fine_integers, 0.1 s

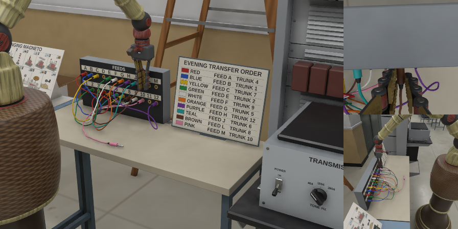R 728 49 183, 1 1 -100, 17 -99 0, 12. Base. Camera -638 -1324 803, 70 62 -36, 66 -75 -1
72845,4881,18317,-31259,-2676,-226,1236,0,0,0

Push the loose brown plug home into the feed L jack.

74381,5152,18658,-31223,-2675,-517,0,6,-1,-1
